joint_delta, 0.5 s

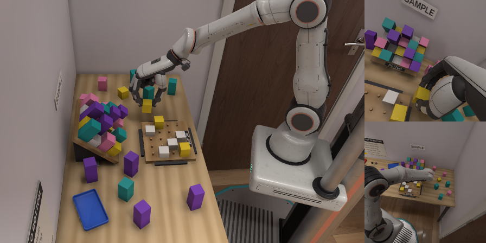R joints 16 12 117 47 34 -77, 628 -36 107, 1 17 -99, 98 19 4, 30, tips 22 39 176, 33 90 178, 9 92 177, -14 60 80, -31 60 72. Torso joints 457. Base. Camera 381 932 892, 8 -75 -66, -97 -20 12

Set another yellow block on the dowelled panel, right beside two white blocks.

R459358669531501451485t503532490i498484495m499486494r500500500l501500500 B500500500
